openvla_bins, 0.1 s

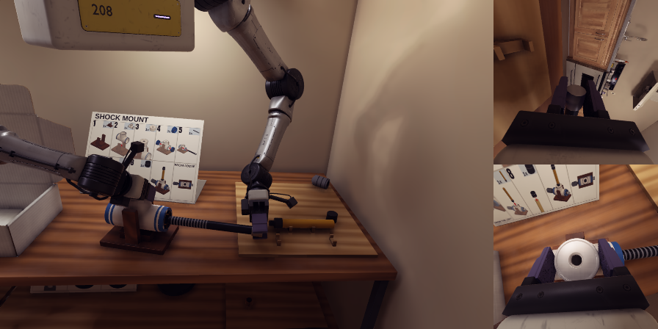R -294 75 780, 8 30 95, 99 11 -12, 70. L 35 178 768, 3 79 -61, -3 -61 -79, 28. Base. Camera 539, 6 -92 -39

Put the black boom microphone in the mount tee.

128 128 128 128 128 128 162 125 128 129 128 128 128 1 128 128 128
